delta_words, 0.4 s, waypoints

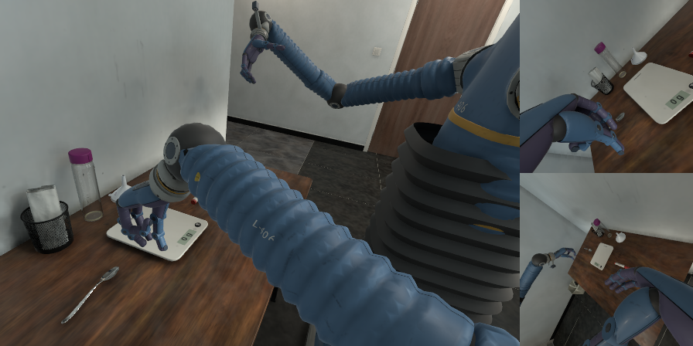R 31 81 949, 51 25 -82, -68 70 -20, 116, tips 15 -27 139, 23 111 142, 6 111 142, -11 112 137. L -159 370 384, 0 100 0, 95 0 -32, 23, tips 15 -23 144, 24 -60 142, 6 -60 142, -9 -31 70. Camera 521, 6 46 88, 99 -12 0

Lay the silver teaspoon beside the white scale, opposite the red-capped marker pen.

R right 0 L right 4 up 1 tipnear 1 close 1t500500500i500500500m500500499r500499500
